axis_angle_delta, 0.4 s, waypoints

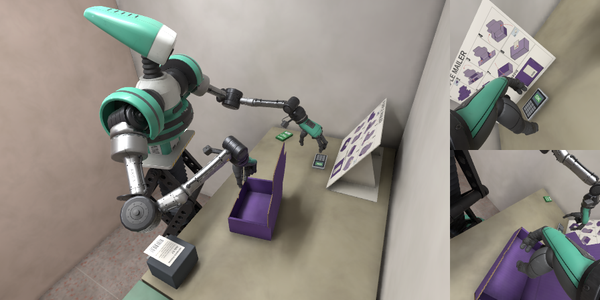R 337 -119 154, 1 -12 -99, 5 99 -12, 26, tips 15 26 124, 23 67 125, 6 68 125, -10 40 66, -22 39 60. L 595 222 107, 5 19 -98, -92 39 3, 77, tips 15 -1 124, 23 -93 126, 6 -93 125, -10 -40 66, -21 -39 60. Base. Camera 525 -842 792, -26 79 -55, 96 25 -10

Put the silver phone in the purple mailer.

right gripper: 2.7; thumb: 0.0 0.1 0.0; index: 0.0 0.1 0.0; middle: 0.0 0.1 0.0; ring: 0.0 0.0 0.0; little: 0.0 0.0 0.0
left position: 4.3 2.0 -3.4; rotation: 0.17 -0.16 0.97 12.9; thumb: 0.0 0.0 0.0; index: 0.0 0.0 0.0; middle: 0.0 0.0 0.0; ring: 0.0 0.0 0.0; little: 0.0 0.0 0.0
base: 0.0 0.0 0.0
